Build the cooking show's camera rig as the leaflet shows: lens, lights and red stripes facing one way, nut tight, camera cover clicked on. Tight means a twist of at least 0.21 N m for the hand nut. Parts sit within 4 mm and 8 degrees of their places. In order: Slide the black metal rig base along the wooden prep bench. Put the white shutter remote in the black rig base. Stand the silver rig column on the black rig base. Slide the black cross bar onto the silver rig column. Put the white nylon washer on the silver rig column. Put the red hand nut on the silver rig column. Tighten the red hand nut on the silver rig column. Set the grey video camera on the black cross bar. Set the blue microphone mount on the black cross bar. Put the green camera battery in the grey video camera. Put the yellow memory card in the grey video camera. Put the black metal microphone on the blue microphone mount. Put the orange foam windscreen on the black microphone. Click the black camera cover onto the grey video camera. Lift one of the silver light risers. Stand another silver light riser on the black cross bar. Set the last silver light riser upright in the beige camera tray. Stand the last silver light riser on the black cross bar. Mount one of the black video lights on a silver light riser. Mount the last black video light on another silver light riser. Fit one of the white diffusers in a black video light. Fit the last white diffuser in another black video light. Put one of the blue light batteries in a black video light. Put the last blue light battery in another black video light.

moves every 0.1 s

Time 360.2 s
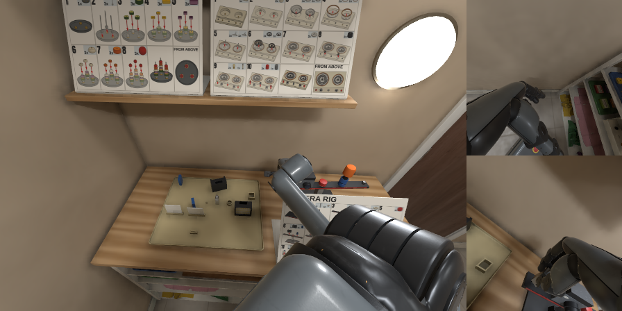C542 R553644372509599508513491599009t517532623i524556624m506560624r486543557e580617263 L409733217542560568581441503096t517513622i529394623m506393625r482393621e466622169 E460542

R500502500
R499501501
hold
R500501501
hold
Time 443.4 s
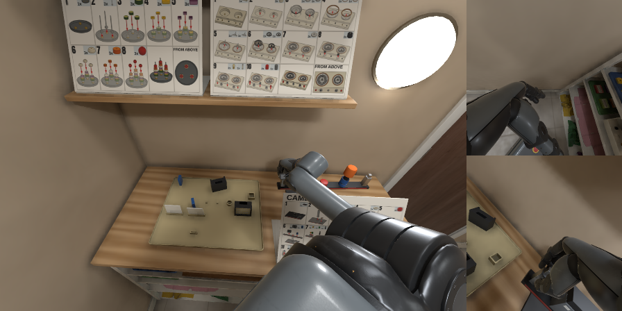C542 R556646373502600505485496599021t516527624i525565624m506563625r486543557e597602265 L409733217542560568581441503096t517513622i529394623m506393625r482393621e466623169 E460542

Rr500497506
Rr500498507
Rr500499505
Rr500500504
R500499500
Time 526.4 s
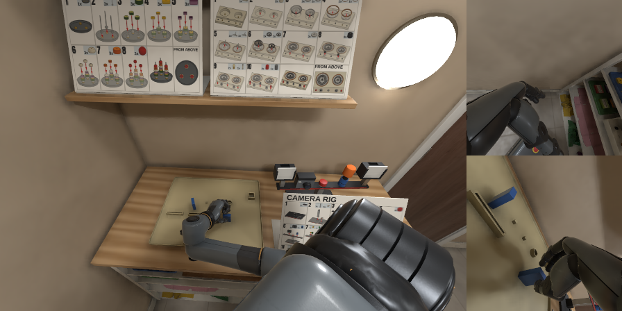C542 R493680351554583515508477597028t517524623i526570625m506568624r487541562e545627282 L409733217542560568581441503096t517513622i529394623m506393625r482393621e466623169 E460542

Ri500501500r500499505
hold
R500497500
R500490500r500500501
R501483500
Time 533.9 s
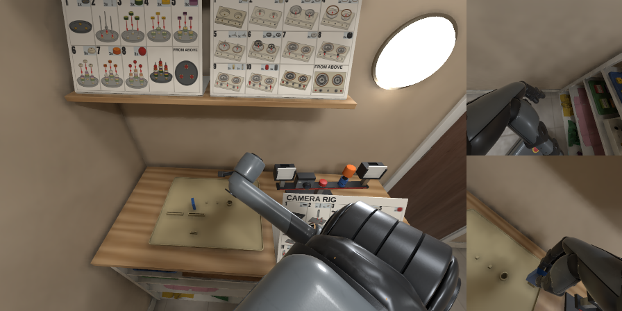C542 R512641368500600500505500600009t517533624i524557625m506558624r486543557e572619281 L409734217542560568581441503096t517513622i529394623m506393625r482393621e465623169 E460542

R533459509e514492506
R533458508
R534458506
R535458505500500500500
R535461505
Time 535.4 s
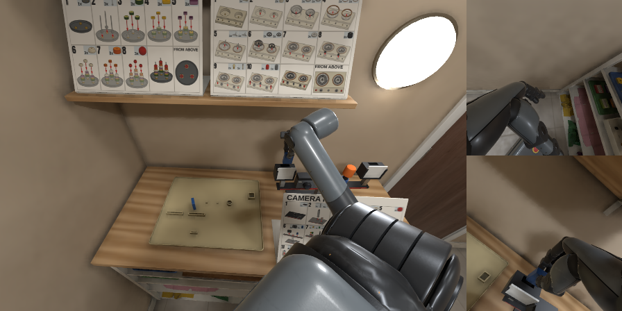C542 R555613377499600500504500600009t517533624i524557625m506558624r486543557e583613281 L409733217542560568581441503096t517513622i529394623m506393625r482393621e466623169 E460542

hold
hold
hold
R498501500
R496502500501501499500
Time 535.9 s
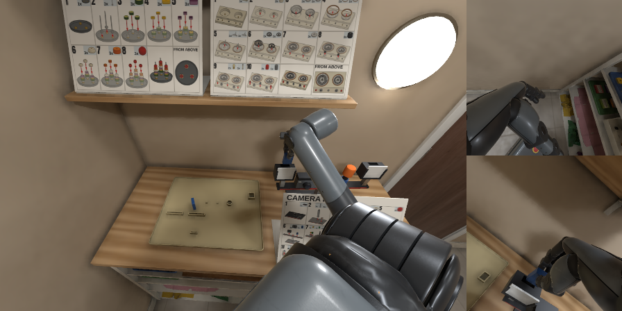C542 R555614377499600500504500600009t517533624i524557625m506558624r486543557e583613281 L409733217542560568581441503096t517513622i529394623m506393625r482393621e466623169 E460542

R496503499
R497503499500501499500
R498504500e502499498
R499505500e502499497
R500505500e501501496
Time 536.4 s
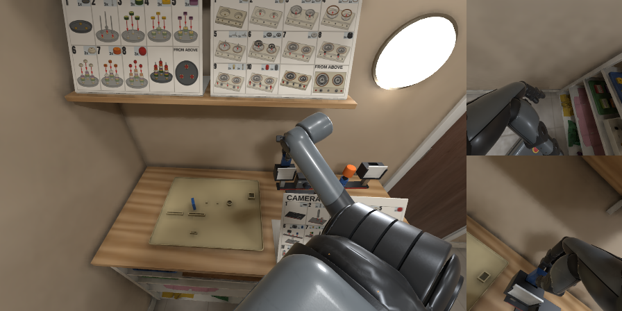C542 R554617377501600501506499600009t517533624i524557625m506558624r486543557e583613280 L409734217542560568581441503096t517513622i529394623m506393625r482393621e466623169 E460542

R500504500e500501497
R500504500e500501497
R500505500
R500505500
R500505500t503513496
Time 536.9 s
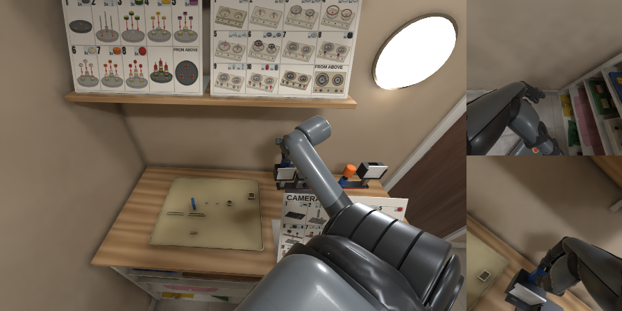C542 R554619377501600501506499600009t517533624i524557625m506558624r486543557e583613279 L409734217542560568581441503096t517513622i529394623m506393625r482393621e465623169 E460542

R500505499
R500505499
R500505500
R501505500
R501505500
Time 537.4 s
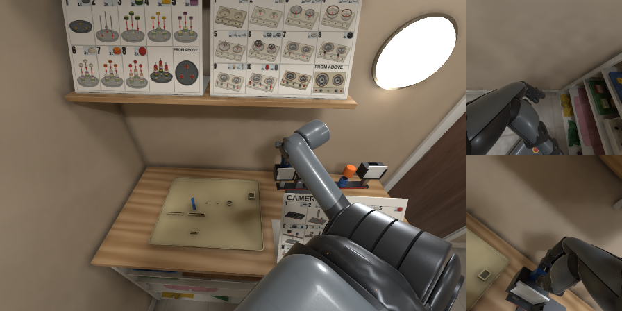C542 R554622377501600501505499600009t517533624i524557625m506558624r486543557e583614277 L409734217542560568581441503096t517513622i529394623m506393625r482393621e465623169 E460542

R500505500
R500505500
R500505500
R500505500
R500505500
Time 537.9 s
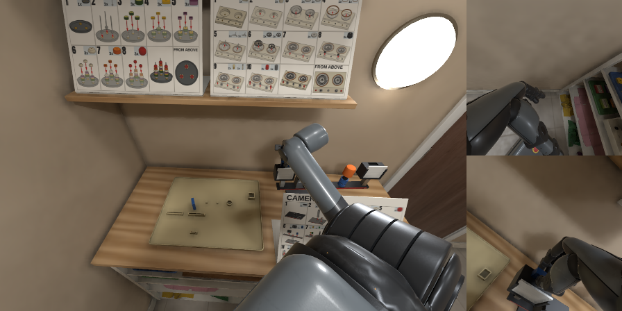C542 R554625377501600501506499600009t517533624i524557625m506558624r486543557e582614276 L409734217542560568581441503096t517513622i529394623m506393625r482393621e466623169 E460542

R500504500
hold
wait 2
Rt501507498i500496498m500497499
Rt501500500i500499500m500499500
Rt500499500i500501500m500501500
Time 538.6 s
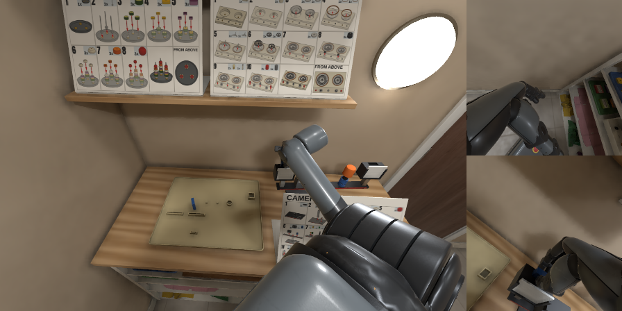C542 R554626377501600501505499600010t517532624i524558625m506558625r486543557e582614275 L409734217542560568581441503096t517513622i529394623m506393625r482393621e465623169 E460542

Rt500498500i500502500m500502500
Rt500498500i500502500m500503500
Rt500498500i500503500m500503500
Rt500497500i501507500m500504500r500499504
Rt500499500i501505500m500504500r500498506
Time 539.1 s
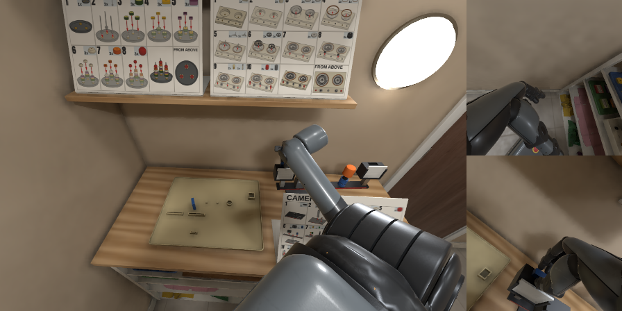C542 R554626377501600501505499600017t517529624i525562625m506562625r487542557e582614275 L409734217542560568581441503096t517513622i529394623m506393625r482393621e466623169 E460542

Rr500498507
Rr500499505
R499496500i500500499r500500504
R499488499
R493482499500498500500r500500502
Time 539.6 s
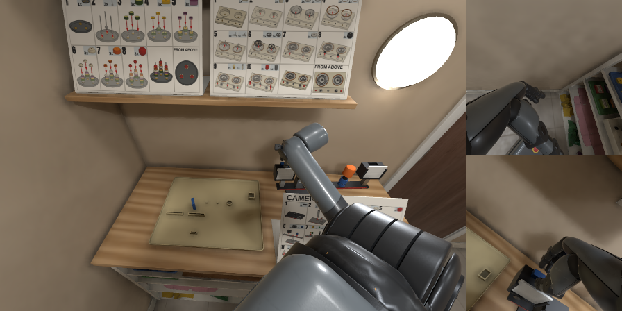C542 R554623377501600501506499600020t517529624i525565624m506565625r487540566e582614276 L409734217542560568581441503096t517513622i529394623m506393625r482393621e465623169 E460542

R483480498500495500500
R470484497500491500500t500495500i500505500m500504500
R457492495500488500500
R451501494500486500500
R449508494500484501500
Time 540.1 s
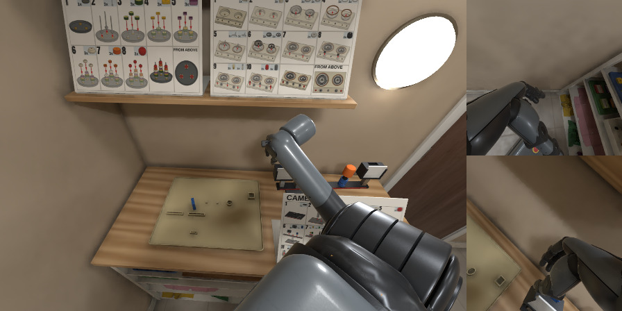C542 R536618375501600501487499599029t517524624i526569624m506569625r487540567e580614284 L409734217542560568581441503096t517513622i529394623m506393625r482393621e465623169 E460542

R451514494500482501500
R452516493500482500500
R452518493499482500500
R451518493500483501500
R451518493500483501500
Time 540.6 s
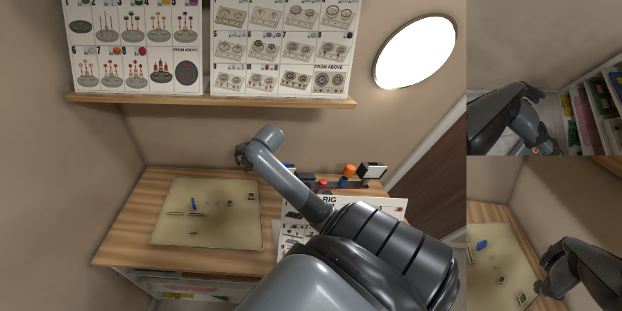C542 R509626372501600501456500590030t517524624i526570624m506569625r487540567e575615289 L409734217542560568581441503096t517513622i529394623m506393625r482393621e465623169 E460542

R451518493500482501500
R452518493500482501500
R452518493500482501500
R452518493500482501500
R452518494500483501500
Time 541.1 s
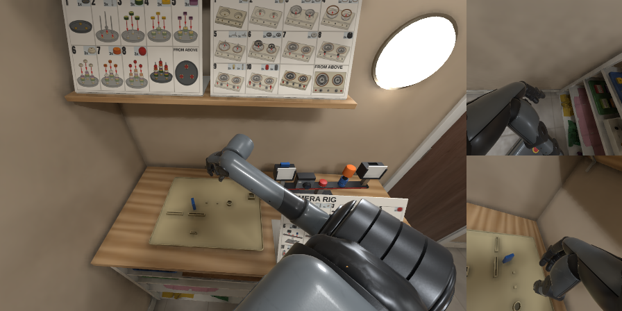C542 R482636368500600500428500569030t517524624i526570624m506569625r487540567e566616298 L409734217542560568581441503096t517513622i529394623m506393625r482393621e465623169 E460542

R451518493500483501500
R451518493500482501500
R457518495500482501500
R469519497500482501500
R481520500500482501500
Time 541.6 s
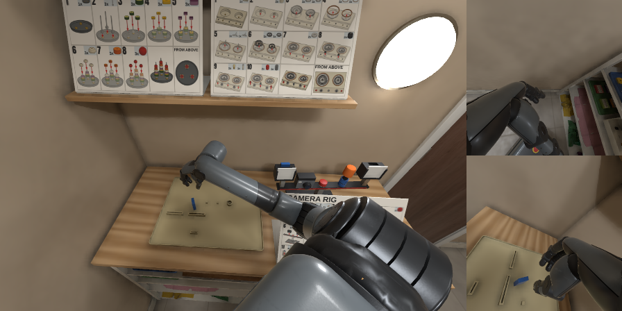C542 R459647366500600500409500541030t517524624i526570624m506569625r487540567e554615308 L409734217542560568581441503096t517513622i529394623m506393625r482393621e466623169 E460542

R491520503500482501500
R497521504500482500500
R498521504500482500500
R497521503500482501500
R497520503500483501500
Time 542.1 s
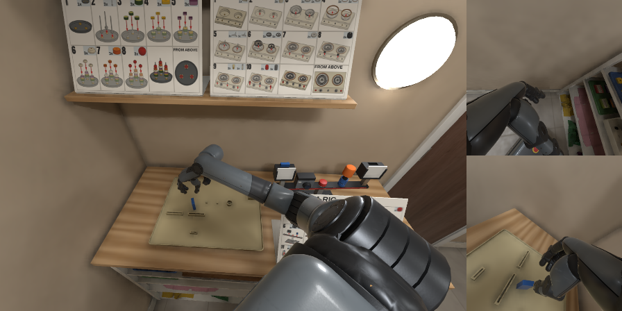C542 R455658367500600500400500508030t517524624i526570624m506569625r487540567e550611314 L409734217542560568581441503096t517513622i529394623m506393625r482393621e465623169 E460542

R497519504500483500500
R497519504500483500500
R497519503500484500500
R498516503500487500500
R499513501500491500500
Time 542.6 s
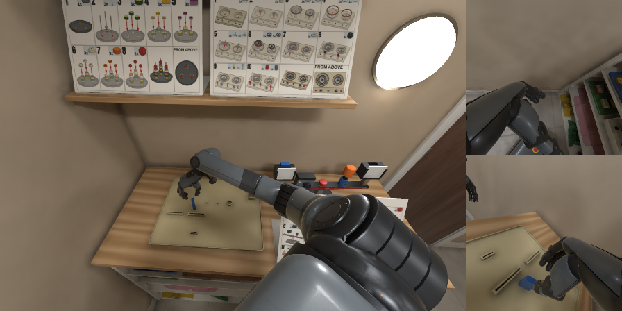C542 R454668369500600500402500478030t517524624i526570624m506569625r487540567e542608319 L409734217542560568581441503096t517513622i529394623m506393625r482393621e466623169 E460542

R499509500500494500500
R499505501500497500500
R500503501500498500500
hold
hold
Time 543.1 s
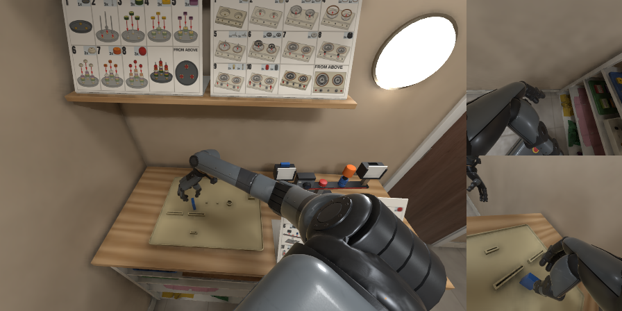C542 R454672370500600499404500471030t517524624i526570624m506569625r487540567e539607320 L409734217542560568581441503096t517513622i529394623m506393625r482393621e466623169 E460542

R500500500
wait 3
R500505499
R500510499501501500500
R501516500
R501519500
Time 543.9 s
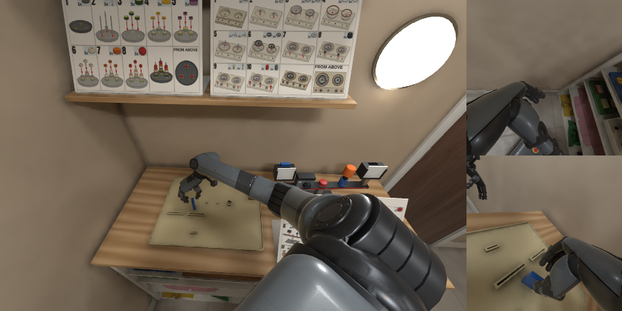C542 R454676370500600500404500472030t517524624i526570624m506569625r487540567e538608319 L409734217542560568581441503096t517513622i529394623m506393625r482393621e466623169 E460542

R500517499
R500512500
R500507500
hold
hold
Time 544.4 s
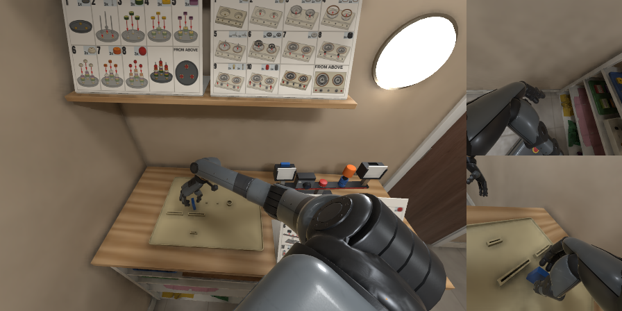C542 R454682369500600500404500472030t517524624i526570624m506569625r487540567e535608318 L409734217542560568581441503096t517513622i529394623m506393625r482393621e466623169 E460542

Rt500505500i500498500m500497500
Rt500507500i500496500m500495500
Rm500495500
Rt500505500i500496500m500495500
Rt500505500i500496500m500495500
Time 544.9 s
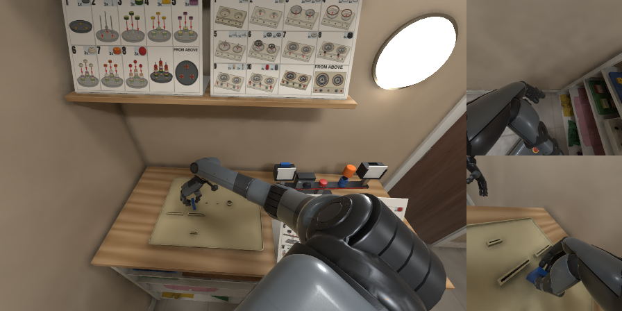C542 R454682369500600500404500472018t517530624i525566624m506564625r487540567e535608318 L409734217542560568581441503096t517513622i529394623m506393625r482393621e466623169 E460542

Rt500505500i500496500m500495500
Rt500505500i500496500m500494500
Rt500501499i500496500m500499499
Ri500496500m500500499
Rt500504499i500499500m500497499
